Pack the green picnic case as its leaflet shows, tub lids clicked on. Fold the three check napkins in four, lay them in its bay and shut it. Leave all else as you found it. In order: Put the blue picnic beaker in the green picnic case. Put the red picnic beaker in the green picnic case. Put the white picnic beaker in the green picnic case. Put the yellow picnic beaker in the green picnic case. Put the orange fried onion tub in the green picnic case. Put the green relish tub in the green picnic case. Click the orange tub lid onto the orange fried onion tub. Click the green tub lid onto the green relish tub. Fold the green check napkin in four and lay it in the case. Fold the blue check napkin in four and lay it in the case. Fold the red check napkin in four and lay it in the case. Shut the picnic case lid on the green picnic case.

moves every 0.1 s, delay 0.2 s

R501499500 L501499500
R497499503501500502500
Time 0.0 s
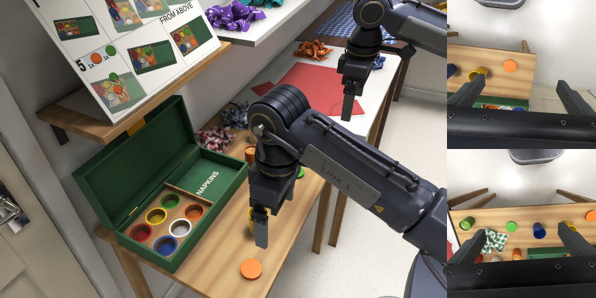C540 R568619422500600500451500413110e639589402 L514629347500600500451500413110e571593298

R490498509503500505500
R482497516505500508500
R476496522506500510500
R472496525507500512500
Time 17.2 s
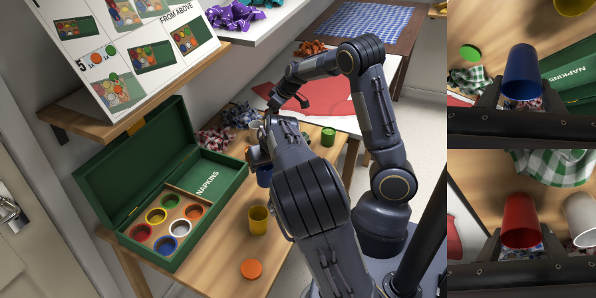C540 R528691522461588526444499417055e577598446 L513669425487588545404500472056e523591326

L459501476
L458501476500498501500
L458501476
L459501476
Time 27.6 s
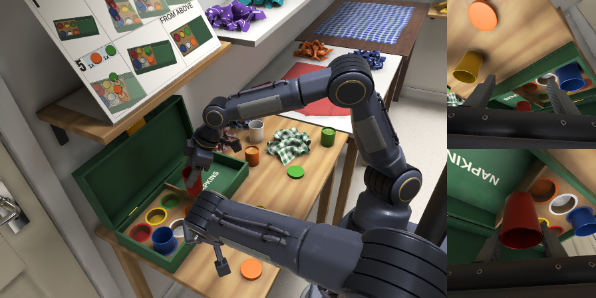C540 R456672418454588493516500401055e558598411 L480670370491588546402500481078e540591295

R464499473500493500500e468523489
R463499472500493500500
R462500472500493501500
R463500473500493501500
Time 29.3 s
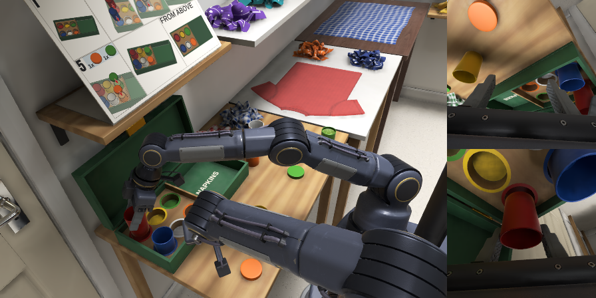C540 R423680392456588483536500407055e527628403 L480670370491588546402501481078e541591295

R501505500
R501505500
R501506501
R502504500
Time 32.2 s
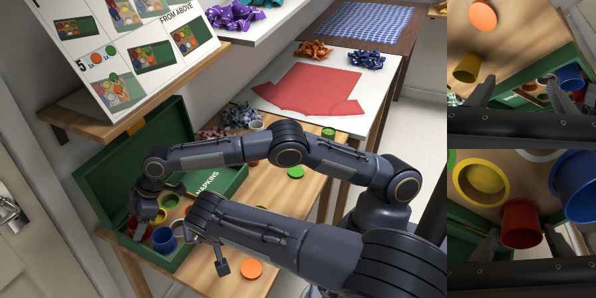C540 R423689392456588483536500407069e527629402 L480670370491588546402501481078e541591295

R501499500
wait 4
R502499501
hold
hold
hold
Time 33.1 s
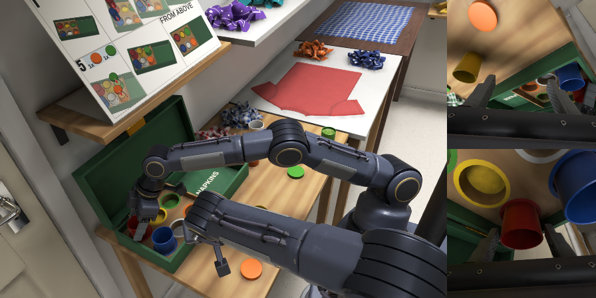C540 R423689392456588483536500407069e527629403 L480670370491588546402501481078e541591295

R503490501
R504479502
R509469505
R515467510500501500505
R524473517500503500500
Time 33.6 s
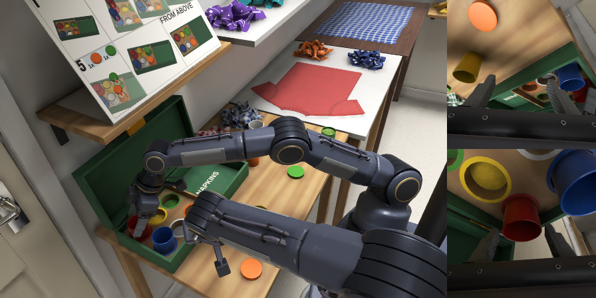C540 R425682393456588483536500407069e529626403 L480671370491588546402501481078e541591295

R531484523500504500509
R535490526500505500500
R534493525500504500500
R528494520500503500500
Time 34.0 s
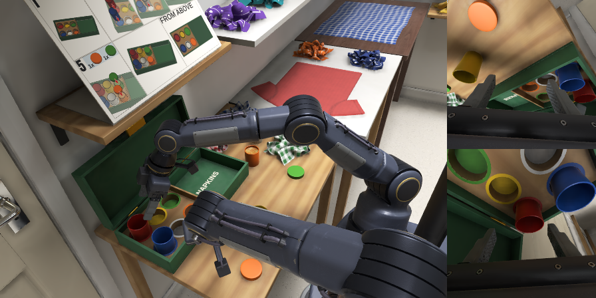C540 R434675400455588485532500405078e536616406 L480670370492588546402501481078e541591295

R520496514500503500500
R510498507
hold
hold
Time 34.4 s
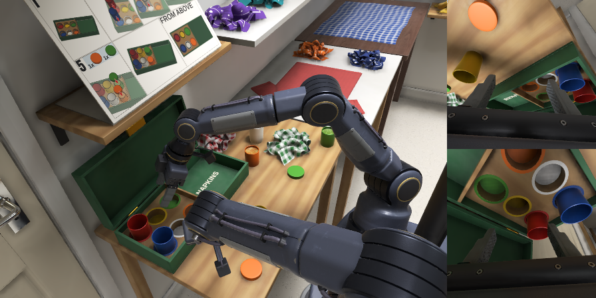C540 R443673408454588487527500404078e546606409 L480670370492588546402501481078e540591295

R501499500
R502499501
R508499508500502500500 L504500503
R516499517500504500500 L507501505
R525498526500506500500 L511502508
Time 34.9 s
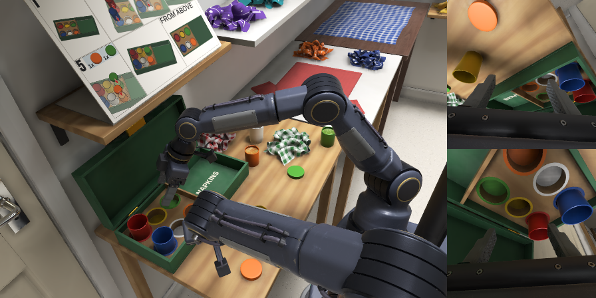C540 R444673409455588487527500404078e547605410 L480671370491588546402501481078e540591295

R531499533500507500500e523485508 L513503510
R534499536499508500500e524485508 L514503511
R535499537499509500500e525486509 L514503511
R534499536500509500500e524488511 L514503511
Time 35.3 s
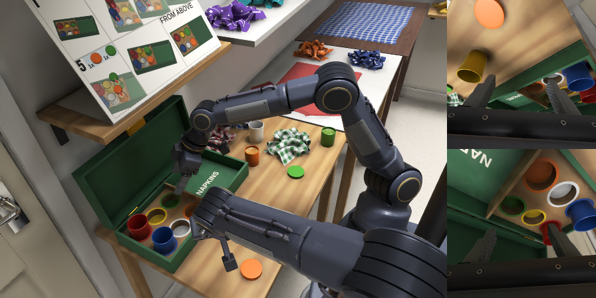C540 R454673420454588491518500402078e554600413 L484672373491588546402500481078e540591295

R534500536501509499500 L514503511
R534500537501509499500 L514504511
R533499535500508500500 L513503511
R534499537500508500500 L513503511
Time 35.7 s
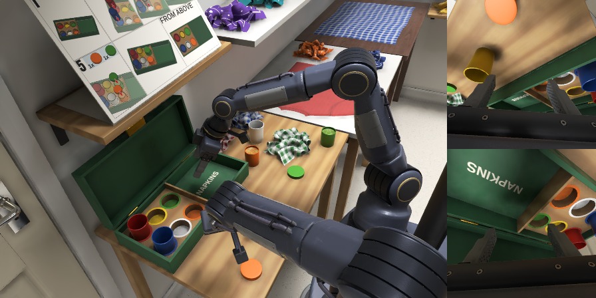C540 R467673436453588497506500400078e564595417 L489673378491588546402501481078e540591295

R535499536500509500500 L514503511
R534500536500509499500 L514504511
R534500536500509500500 L514503511
R534500536500508500500 L513503511
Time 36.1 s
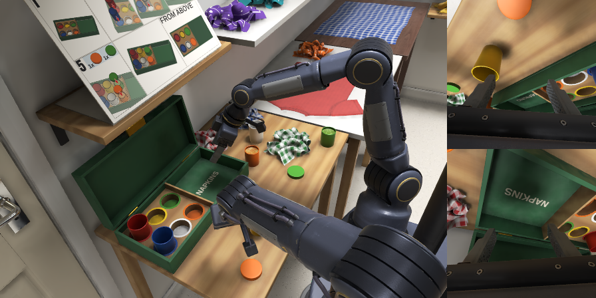C540 R480673451453588503493500400078e574592423 L494675383491588546402500481078e538591296

R534499536500509500500e517497506 L514503511
R533500537500509499500 L514504510
R532502537500508499500 L514503510
R530505537500508500500 L513503511
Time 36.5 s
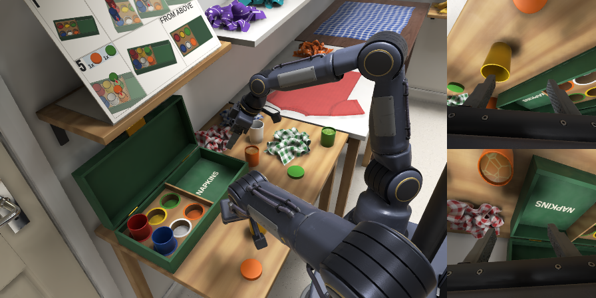C540 R493673467454588508481499402078e582590427 L499677388491588546402500481078e535592297

R529508539500508500500 L513504511
R527509540501508500500 L513504511
R525509539501507500500 L513503510
R523508535500507500500 L513503509
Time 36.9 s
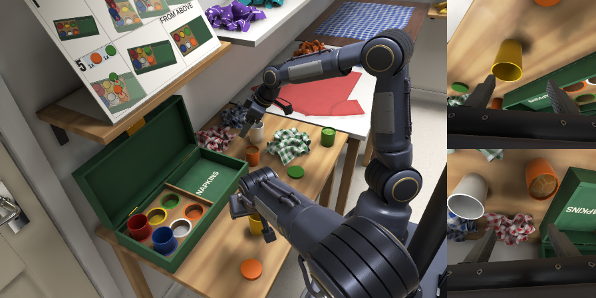C540 R505676484455588513470499405078e586590431 L504678393491588546402500481078e532592299

R520507530500506500500 L511502507
R516505523500504500500 L508502506
R512504517500503500500 L505501504
L503500502
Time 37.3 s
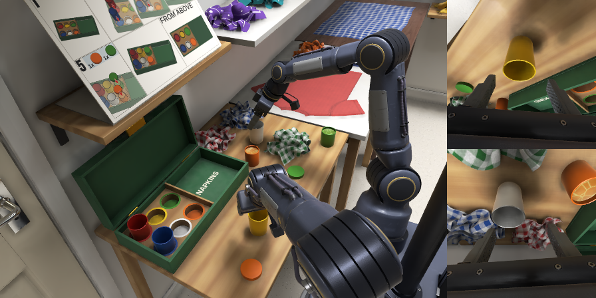C540 R513679498457588518461499408078e586592436 L509680397491588546402500481078e529592302

R502499501 L501499500500500501500
hold
hold
hold
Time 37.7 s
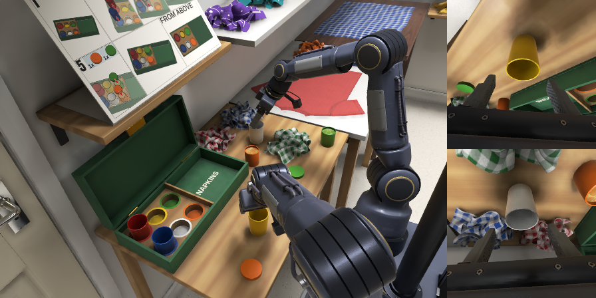C540 R515680502457588518460499408078e586593438 L509680398491588546402500481078e528592303

hold
R499500499
R499500498
hold
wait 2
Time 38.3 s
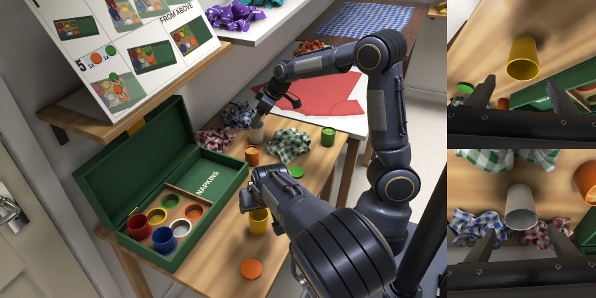C540 R515680501457588518460499408078e585593438 L509680398491588546402500481078e528592303

R498509501501500500500 L500511502
R496520502501500500497 L499521504501500500497
R494527503 L499527505
R495524503e482507507 L500525505
R498514502501501500500e488504503 L500515503500500500500
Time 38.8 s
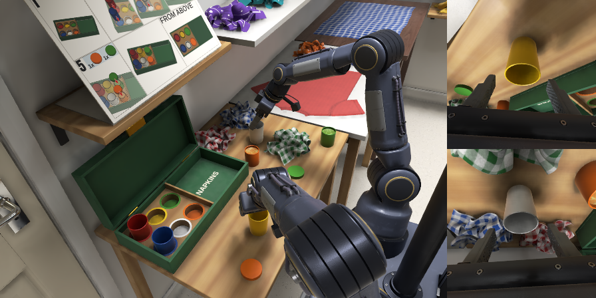C540 R514684502457588519460500408078e583594439 L509684399491588546402500481078e525592305

hold
hold
hold
R500499499
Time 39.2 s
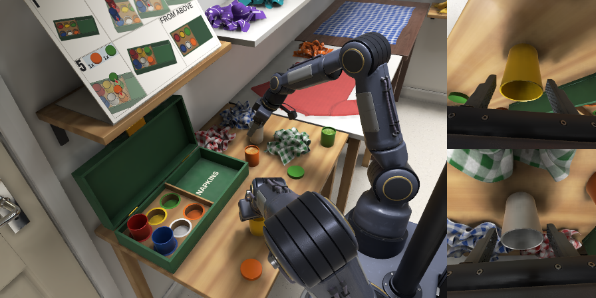C540 R512691503457588520459501409075e578595440 L509691400491588546402500481075e520593310

hold
hold
hold
R501499499500500500497 L501500499500500500497
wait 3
R500499500500500500497 L500499499500500500497
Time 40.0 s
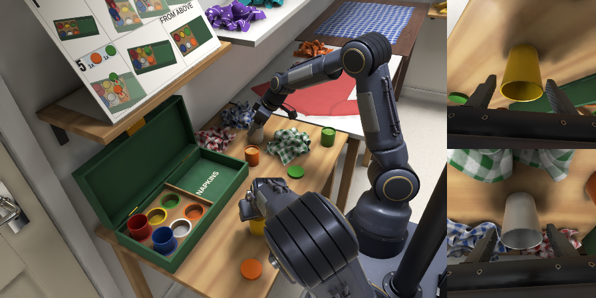C540 R512691503457588520459501409072e578595440 L509691400491588546402500481073e520593310

hold
R501499499500500500497 L501499500500500500497
R501499499
R501499500500500500497 L501500499500500500497
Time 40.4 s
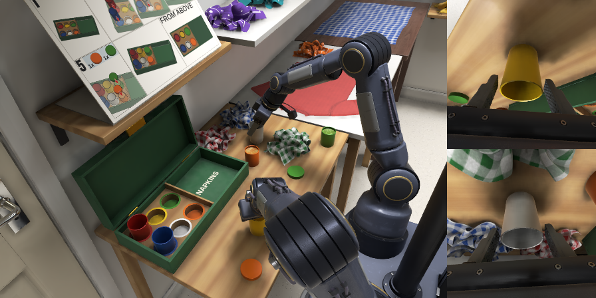C540 R512691503458588520459501409066e578595440 L509691400491588546402500481067e520593310

L500500499
R500499499500500500497 L500499499500500500497
hold
R500499499500500500497 L501499499500500500497
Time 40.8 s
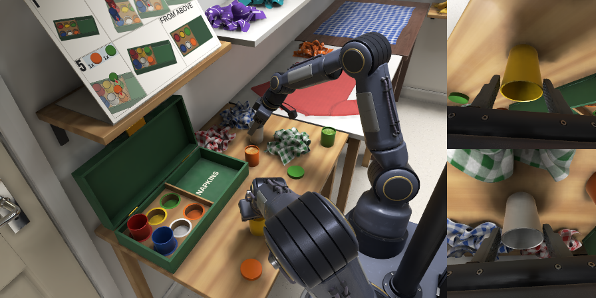C540 R512691503458588520459500409060e578595440 L509691400491588546402500481061e520593310

hold
R501499500500500500497 L501500500500500500497
hold
R501499499500500500497 L500500499500500500497
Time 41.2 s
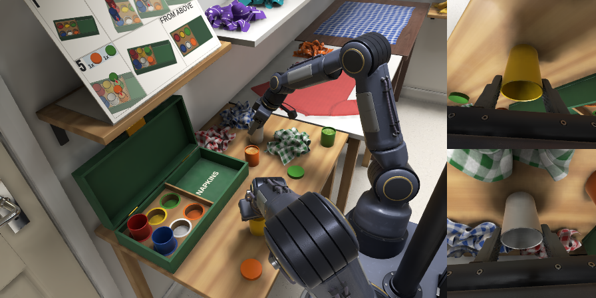C540 R512691503458588519459500409055e578595440 L509691400491588546402500481056e520593310

R500499499 L500500499
hold
hold
R503489498
R506478496
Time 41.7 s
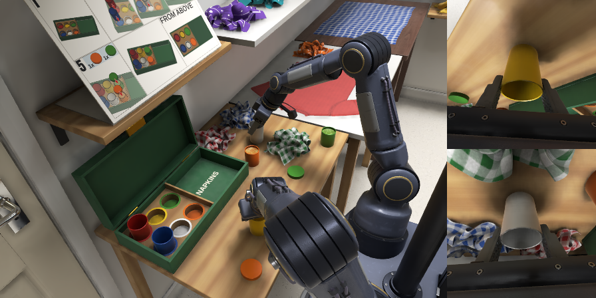C540 R512691503458589519459500409055e578595440 L509691400491588546402500481056e520593310

R508466493
R507460489501499501500
R500465478500495501500
R492474467500492500500
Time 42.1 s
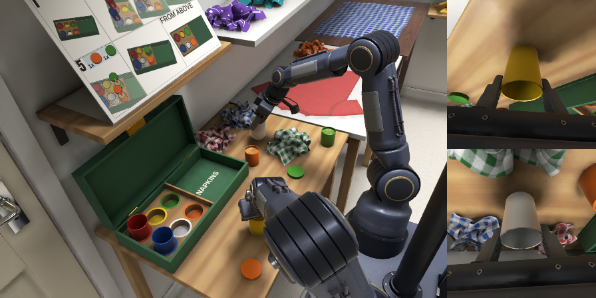C540 R514683502458588519459500409055e583593437 L509691400491588546402500481056e520593310

R485487460500490500500
R481493456500489500500
R480496455500488500500
R479496456500488500500
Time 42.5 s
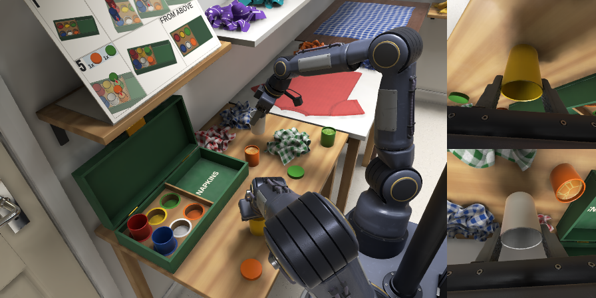C540 R512672490455588516468500405055e592590433 L509691400491588546402500481056e520593310

R477497456500488500500e496498492
R476499457500488500500e491499492
R474500459500488500500e487500493
R472500460499488500500e484501494
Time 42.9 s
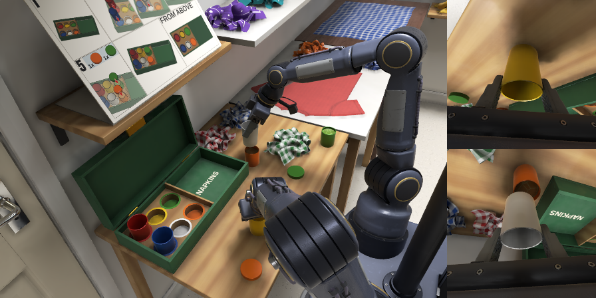C540 R504671471453588508484501401055e594589430 L509691400491588546402500481056e520593310

R472500461499488501500e482501494
R472500461500487501500
R472500461500487501500
R471500461500488500500
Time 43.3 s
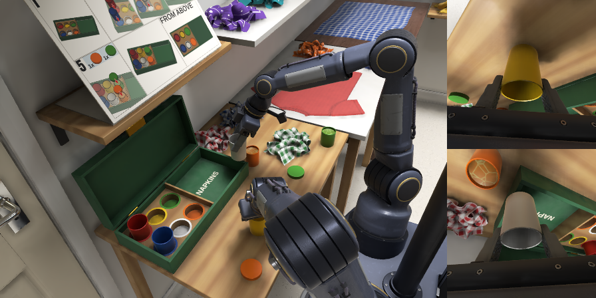C540 R493671455453588499501500400055e588589427 L509691400491588546402500481056e520593310

R471500461500488500500
R472500461500488500500
R473500461500488500500
R473500462500488501500
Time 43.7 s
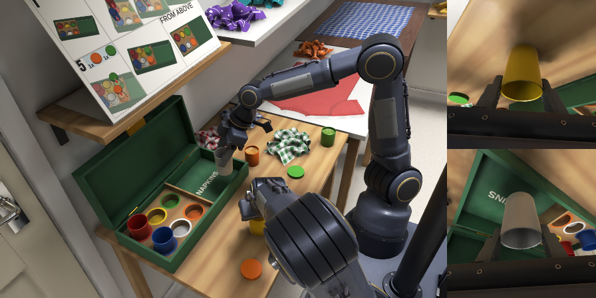C540 R482672438454588491519500402055e579590424 L509691400491588546402500481056e520593310

R472500461500487501500
R473500462500488500500
R472500461500488500500e472510489
R473500462499488500500e472512488
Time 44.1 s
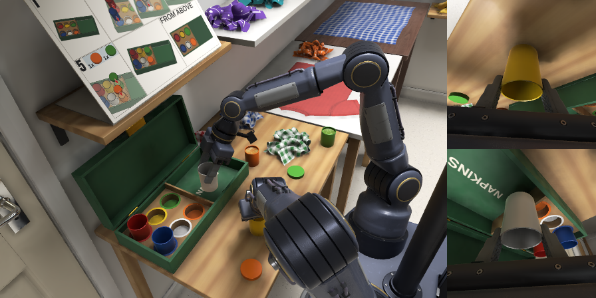C540 R470672422456588484536501407055e569593421 L509691400491588546402500481056e520593310

R473501462499488501500
R473502463500488501500
R477507468500490500500
R483512476500493500500
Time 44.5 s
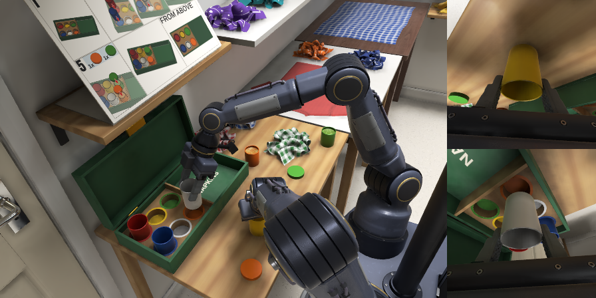C540 R459673405459588476551500414055e558598416 L509691400491588546402500481056e520593310

R490515486
R495514494
R499508499
hold
